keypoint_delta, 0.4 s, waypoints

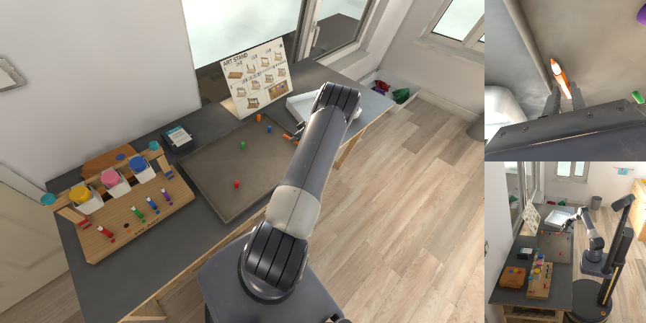R 251 755 702, -37 87 33, -67 0 -75, 22. Base. Camera 784, 0 80 60, 100 0 0

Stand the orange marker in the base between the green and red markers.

R500507500 B500500500
